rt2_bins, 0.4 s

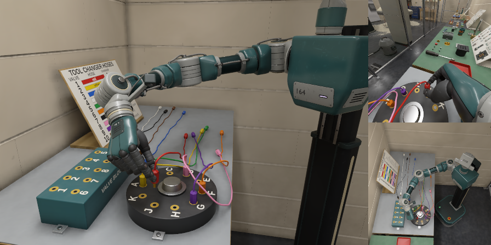R 633 36 120, -45 31 -84, 58 82 -1, 3, tips 16 35 124, 15 60 126, 7 45 63, -10 43 56, -22 42 51. Base. Camera 808 504 404, -45 -83 -32, -88 47 1

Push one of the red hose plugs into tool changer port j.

0 130 131 104 132 133 122 255 128 128 128 128 128 128 128 128 128 128 128 128 128 128 128 128 128 128
